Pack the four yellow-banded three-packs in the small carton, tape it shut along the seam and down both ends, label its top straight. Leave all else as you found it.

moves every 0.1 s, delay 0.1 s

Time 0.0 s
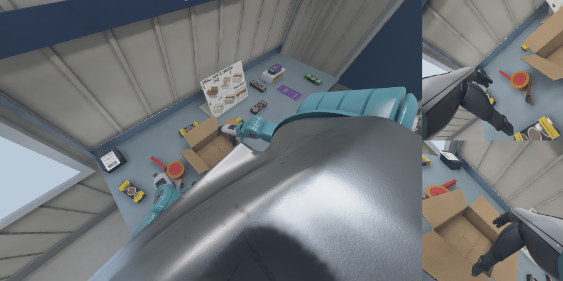C557 R525651346500600500430500572096t515488623i521606624m504606625e599585289 L462645285500600500569500428096t515512623i521394624m504394625e441605205 E456558

hold
E510497
E535488
E568476
E599465
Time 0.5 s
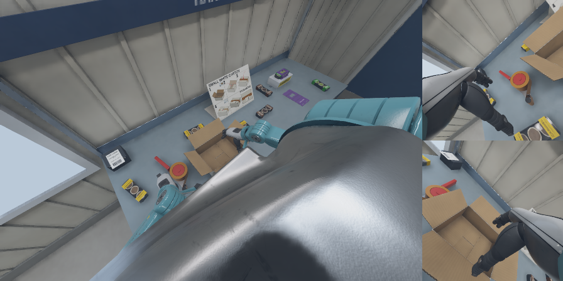C556 R534652343500600500437500577096t515488623i521606624m504606625e603585280 L466645288500600500563500423096t515512623i521394624m504394625e439606209 E461556

E618458
E620457
E605463
E574474
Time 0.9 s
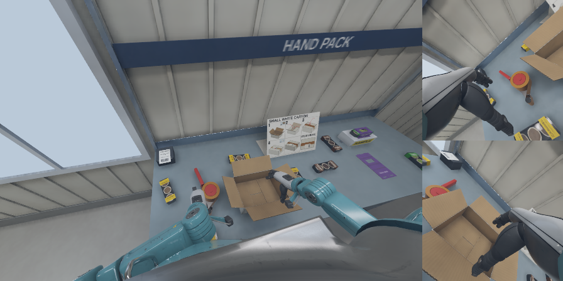C546 R584655313500600500481500598096t515488623i521606624m504606625e615589224 L498649296500600500519500402096t515512623i521394624m504394625e436609240 E489546

hold
hold
hold
hold
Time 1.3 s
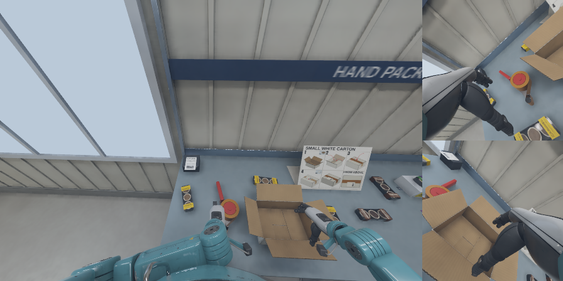C542 R598657295500600500500500600096t515488623i521606624m504606625e612590202 L511650295500600500500500400096t515512623i521394624m504394625e440611252 E500542

hold
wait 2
R494485513501499500500 L492496511500507500500t500495501i500505501m500506500
R489469525503497500500 L483492522500515500500t500489501i500511501m500511500
R486462532504496500500 L478490529500518500500t500492501i500507501m500511500
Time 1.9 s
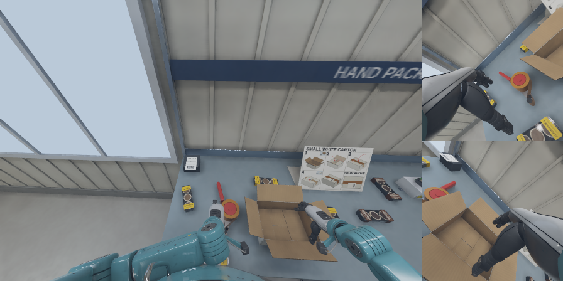C542 R597653299500600501499499600096t515488623i521606624m504606625e612591204 L509649298500600500493500400096t515509624i521398625m504397625e438611254 E500542

R486463532503497500500 L478491529500518500500t500494500i500504500m500505500
R486463531503497501500 L479491528500518500500t500496501i500502500
R487462531503496501500 L480490527500518499500t500482501i500512501m500505500
R487462531504496501500 L480490527500517499500t500499500i500501500m500501500e469477521
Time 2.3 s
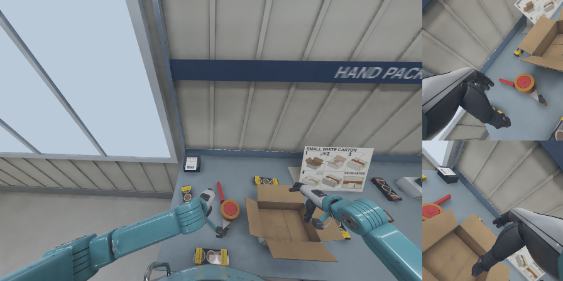C542 R591637312499600506494494600096t515488623i521606624m504606625e616592214 L500645310500600500467500406080t515500625i521406626m504405625e424605262 E500542

R486463532504497500500 L479491527500518500500t500488500i500507501m500505500e472475520
R486463531503497500500 L479491528499518500500t500508499i500496499m500499500
R487463531503497501500 L479491528499518500500
R487463531504496501500 L479491527500517500500
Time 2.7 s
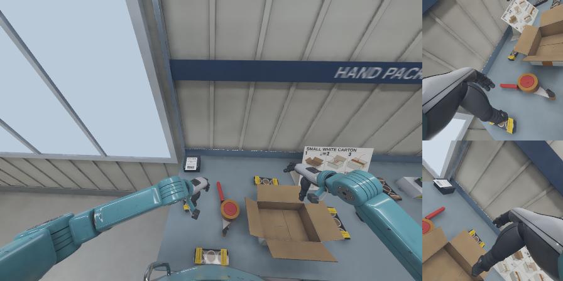C542 R586621325499599511489489599096t515488623i521606624m504606625e618592229 L492642321500600500443500418070t515494625i521410626m504408625e412595270 E500542

R487463531504496501500 L480491527500517500500
R487462531504497500500 L480490527500518499500
R487465529503497500500 L479490527500518499500
R491478519 L478491527500518500500
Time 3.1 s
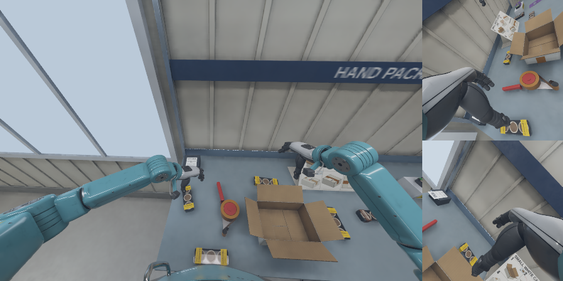C542 R580606338498599516485484597096t515488623i521606624m504606625e617591246 L483638333500600500424500435078t515500625i521407625m504407625e405584276 E500542

R497492507501499501500 L479491527500518500500
L480490527500518500500
R501500499 L480490527500518500500
L480490527500518500500
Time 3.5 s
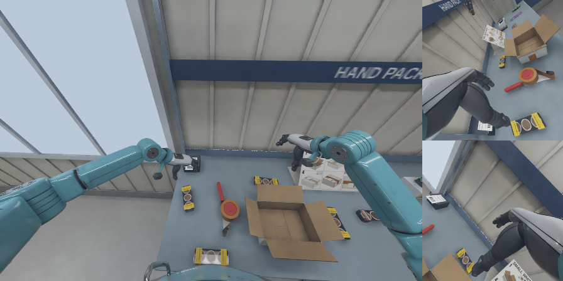C542 R579602342497599517483483597096t515488623i521606624m504606625e615589252 L474634344500600500410500456078t515500625i521407625m504407625e404576282 E500542

L481491526500517500500
L488495516500511500500
hold
hold
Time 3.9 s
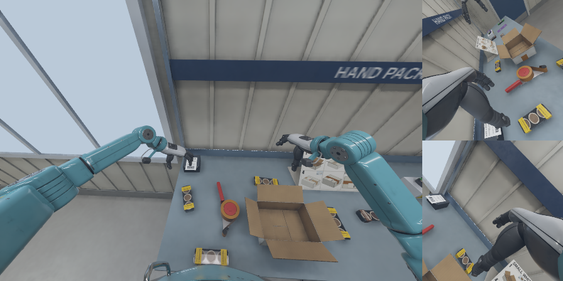C542 R579602342497599517483483597096t515488623i521606624m504606625e616589252 L468631352500600500403500474078t515500625i521407625m504407625e409573288 E500542

hold
L500500500
R500501500 L500501501
R500504500e500504500 L500504501e501507499
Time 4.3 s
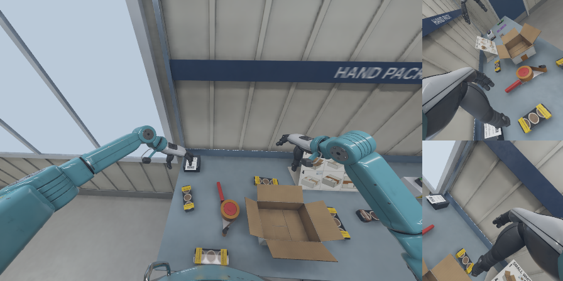C542 R579602342497599517483483597096t515488623i521606624m504606625e615590252 L468631353500600500403500474078t515500625i521407625m504407625e409573288 E500542

R500509500e501509501 L500509500e502515498
R500514500e502513501 L500514499e502521498
R500517500e502516500 L500517500e502524498
R500521500e501519500 L500521500e503527498
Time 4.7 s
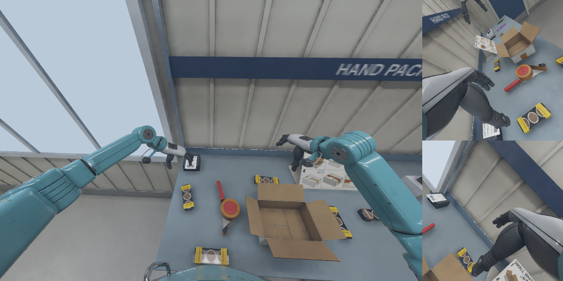C542 R579602342497599517483483597096t515488623i521606624m504606625e616588252 L468631353500600500403500474078t515500625i521407625m504407625e410573287 E500542

R500525500e501521498 L500526500e504528498
R501526500e501521498 L500527499e504528498
R500523500e501520499 L500523500e503525499
R500521500e501520500 L500521500e502523500
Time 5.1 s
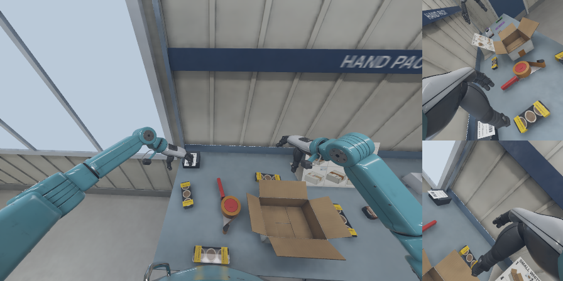C542 R579604341497599517483483597096t515488623i521606624m504606625e616588251 L468632352500600500403500474078t515500625i521407625m504407625e412576286 E500542

R500521500e501520500 L500520500e501523500
R500520500e501520501 L500520500e501523500
R500521500e501520501 L501521500e501523500
R500520500e501520501 L500520500e501523500
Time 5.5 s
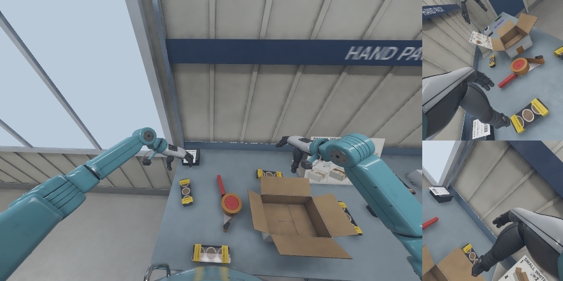C542 R579604341497599517483483597096t515488623i521606624m504606625e617588251 L468632352500600500403500474078t515500625i521407625m504407625e412578286 E500542

R500522500e501520500 L500521500e501524500
R500521500e501520501 L500521500e501524500
R500521500e501520501 L500521500e501524500
R500521500e501520501 L500521500e501523500
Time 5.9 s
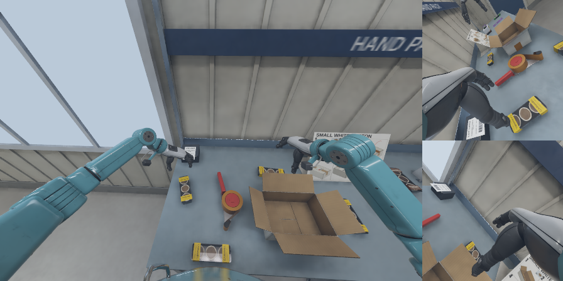C542 R579604340497599517483483597096t515488623i521606624m504606625e617587250 L468632351500600500403500474078t515500625i521407625m504407625e412579285 E500542

R500521500e501520501 L500521500e501523500
R500520500e501520501 L500520500e500523501
R500520500e501520501 L500521500e500523501
R500520500e502520501 L500520500e500523500
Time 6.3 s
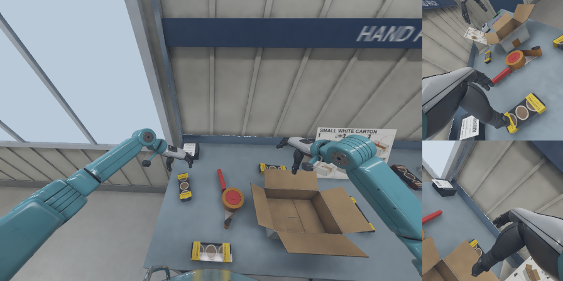C542 R579604340497599517483483597096t515488623i521606624m504606625e618587249 L468632350500600500403500474078t515500625i521407625m504407625e412580284 E500542

R500521500e502520501 L500521500e500524500
R500521500e501521501 L500521500e500524501
R500522500e501521501 L500522500e500524501
R500522500e501521501 L500522500e500524500
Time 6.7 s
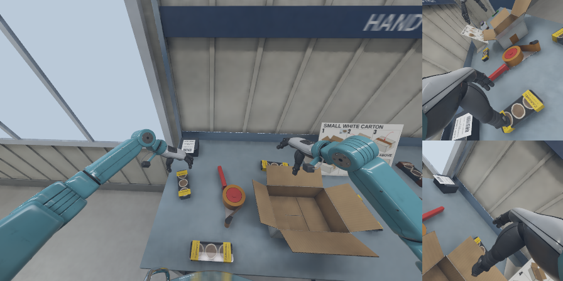C542 R579604338497598517483483597096t515488623i521606624m504606625e618587248 L468632349500600500403500474078t515500625i521407625m504407625e412581283 E500542

R500522500e502520501 L500522500e500524500
R500520500e502519501 L500520500e500524501
R500520500e502519501 L500520500e500524501
R500520500e502519501 L500520500e500524501
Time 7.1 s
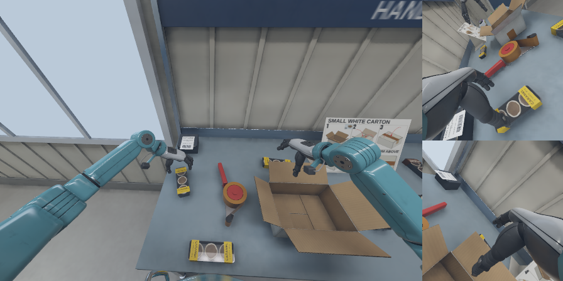C542 R579604337497599517483483597096t515488623i521606624m504606625e619586247 L468632348500600500403500474078t515500625i521407625m504407625e412582281 E500542

R500518500e503519502 L500518500e499524501
R500514500e503517504 L500514500e498523501
R500509500e503512503 L500509500e499516501
R500504500 Le501508500
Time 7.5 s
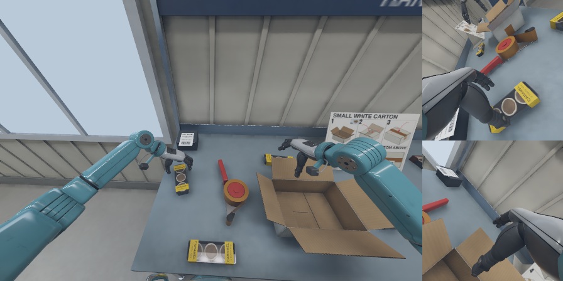C542 R579602335497598517483483597096t515488623i521606624m504606625e620585246 L468631346500600500403500474078t515500625i521407625m504407625e412583279 E500542

hold
hold
hold
hold
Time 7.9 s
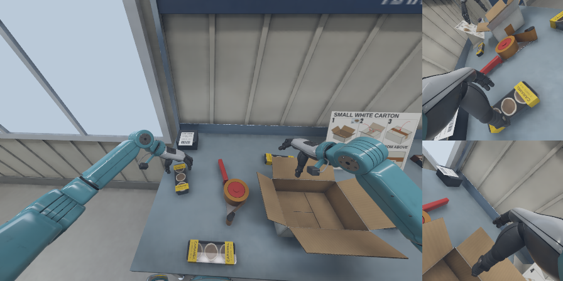C542 R579601335497598517483483597096t515488623i521606624m504606625e620586246 L468630346500600500403500474078t515500625i521407625m504407625e412585279 E500542

hold
L500515500
L500528500
L499533500
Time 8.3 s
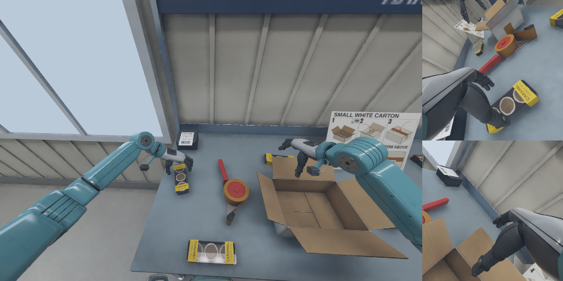C542 R579602335497598517483483597096t515488623i521606624m504606625e620586246 L468634346500600500403500474078t515500625i521407625m504407625e412585279 E500542

L499530501
L500524500
L500517500
L500509500
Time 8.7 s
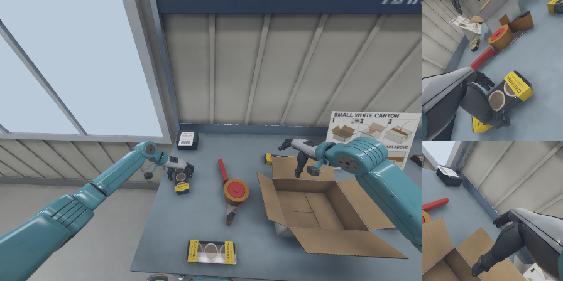C542 R579602335497599517483483597096t515488623i521606624m504606625e620586246 L468645346500600500403500474078t515500625i521407625m504407625e416589278 E500542

hold
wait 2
Rt500505501i500495501m500494500 Lt500495500i500506500m500506500
Rt500511501i500489501m500489500 Lt500489500i500512500m500511500
Rt500508501i500493501m500488500 Lt500489500i500512500m500512500
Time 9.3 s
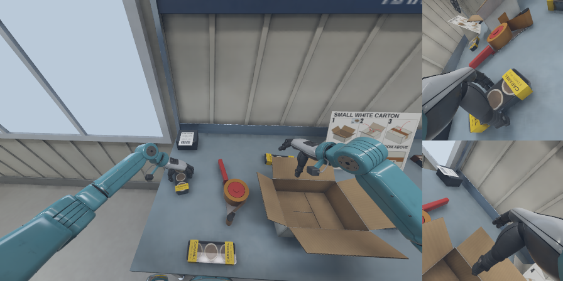C542 R579602335497599517483483597096t515491624i521602625m504603625e620586246 L468647346500600500403500474072t515497625i521410625m504410625e417589278 E500542

Rt500506500i500495500m500495500 Lt500489500i500512500m500512500
Rt500504500 Lt500491500i500505500m500505500
Rt500518501i500488501m500496500 Lt500495500i500504500m500502500
Rt500502500i500499500m500499500 Lt501477497i500514498m500506498
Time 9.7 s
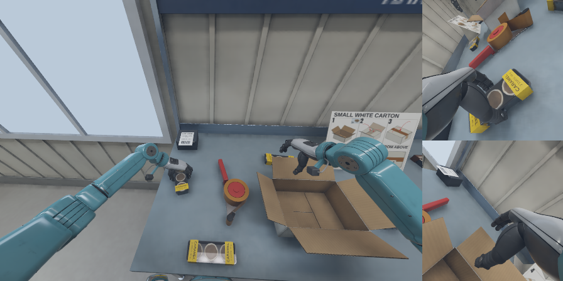C542 R579602335497599517483483597080t515500624i521594626m504595625e620586246 L468647346500600500403500474055t515490625i521420625m504420626e417589278 E500542

Rt500497500m500499500 Lt503461490i499524494m500512496
Ri500504499 L500491500t504456487i499528493m500514496
L500475500t504455486i499530492m500517496
L500462500
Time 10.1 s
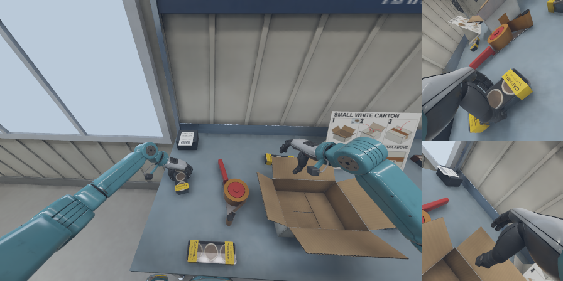C542 R579602335497599517483483597077t515501625i521593625m504593625e620586246 L468644346500600500403500474052t515487625i521421625m504420625e416589278 E500542

L500458500
L500467500t503460488i499527493m501515496
L500484500t502465491i499524495m501513497
Lt502470493i500521496m501512497
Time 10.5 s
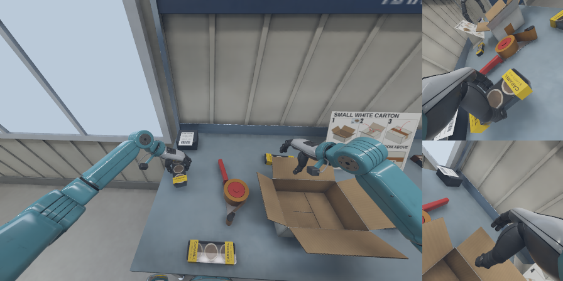C542 R579602335497598517483483597078t515501625i521593625m504593625e620586246 L467630346500600501403500474052t515487625i521421625m504421625e412585279 E500542

Lt501473495i500518497m500510498
L500500500t501475495i500517497
Li499516497m500509498
Li499517497m500510498 B498497505
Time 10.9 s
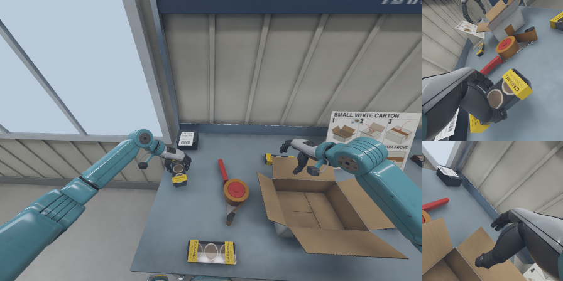C542 R579602335497599517483483597078t515501625i521593625m504593625e620586246 L468629346500600500403500474052t515488624i521421625m504421625e412585279 E500542

Lt502467492i499522495m500512497 B496492513
Lt503461490i500526494m501514497 B493486523
Lt503459488i500527493m501515496 B490481533
B488476541
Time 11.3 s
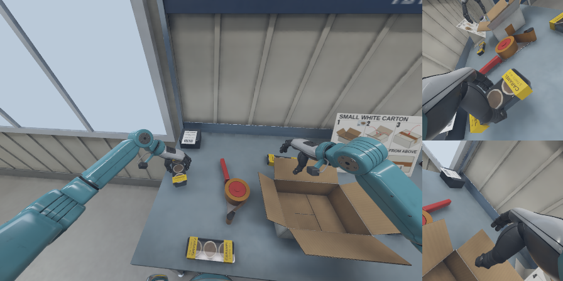C542 R579602335497599517483483597078t515501625i521593625m504593625e620586245 L468630346500600500403500474052t515488624i521421625m504421625e412585281 E500542

Lt503460489 B486471549
Lt503461490i499525494m500514497 B484466556
Lt503464491i499524495m500513497 B482462563
Lt502467493i499521496m500512498 B481459568
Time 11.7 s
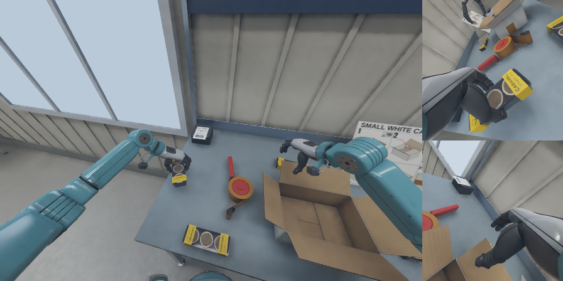C542 R579602335497599517483483597078t515501625i521593625m504593625e619586244 L468630346500600500403500474052t515488624i522422625m505421625e412585283 E500542

Lt502470494i499520496m500511498 B480456572
Lt502472495i499519497 B479454576
Lt502473495i499518497m500510498 B479453578
Lt502473495i499517497 B479452579
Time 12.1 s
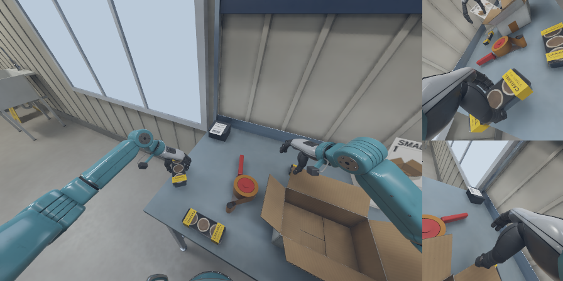C542 R579602335497599517483483597078t515501625i521593625m504593625e619586244 L467629346500600500403500474052t515488624i522422625m504421626e411585284 E500542

Lt502470494i499519496m500511497 B479452579
Lt503466492i499522495m500512497 B479453578
Lt503463491i499524495m500513497 B479455575
B480458571
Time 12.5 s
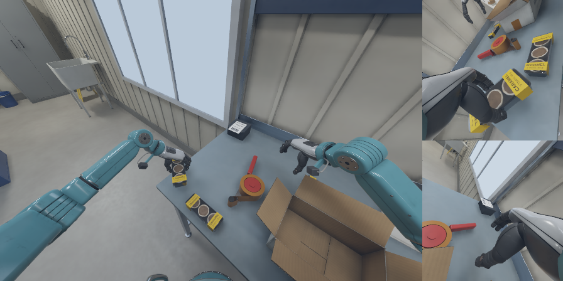C542 R579602335497599517483483597078t515501625i521593625m504593625e619586244 L467629346500600500403500474052t515488624i521422625m504421625e411585283 E500542

B481460566
B483463561
Lt503464492i499523495 B485468555
B487473547
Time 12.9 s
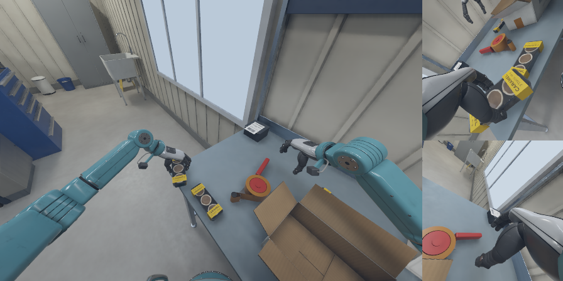C542 R579602335497599517483483597078t515501625i521593625m504593625e619586245 L467629346500600500403500474052t515488624i521422626m504421625e411585282 E500542

Lt503466492i499522495m500512497 B489477539
Lt503467492i499521495m500511497 B491482530
Lt503468493 B493488521
B496494511
